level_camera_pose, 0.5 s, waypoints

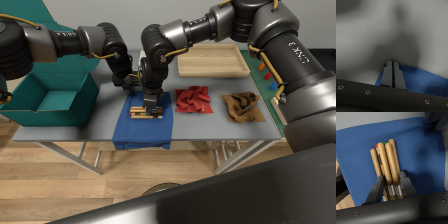R -83 483 356, -19 98 0, 1 1 100, 37. L -174 498 477, -1 97 24, 100 0 3, 2. Base. Head -14 55. Camera 514, 0 82 57, 100 0 0
R479621339481598500501501600037 L457625369499597524600500503002 B500500500 E500500

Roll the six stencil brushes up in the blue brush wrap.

R482613341482598500501500600037 L457625369499597524600500503005 E501500
